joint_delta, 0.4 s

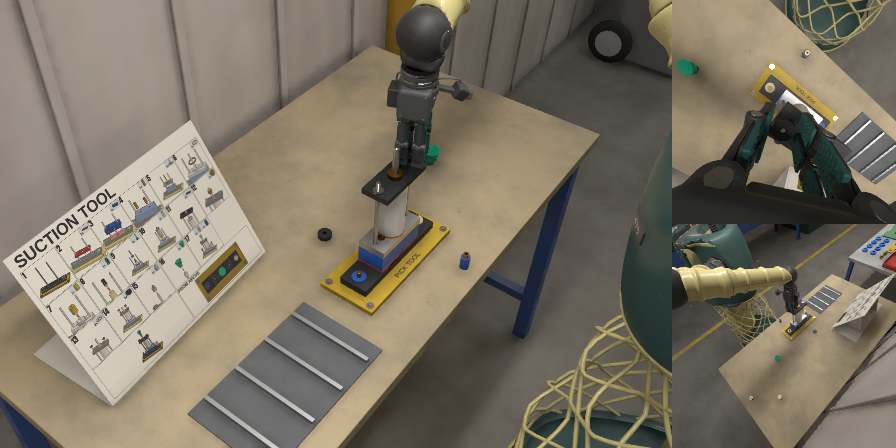R joints 139 46 40 131 -70 -62 -108, 552 -201 242, 0 0 -100, 12 99 0, 33. Torso joints 630. Base. Camera 521 848 1058, 11 -71 -69, -99 -16 1

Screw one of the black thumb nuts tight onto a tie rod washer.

R498502502499499498465500 B500500500
